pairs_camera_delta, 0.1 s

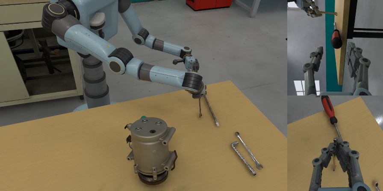R 270 -15 1126, 35 16 92, 93 -6 -35, 0. L 300 -120 1367, 12 68 -72, -2 73 68, 54. Camera 824, 1 -76 -65

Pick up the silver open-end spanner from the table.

R: position x=-4 y=+0 z=+4 rotation rx=-2.8 ry=-0.5 rz=-2.1 | L: position x=+0 y=+0 z=+0
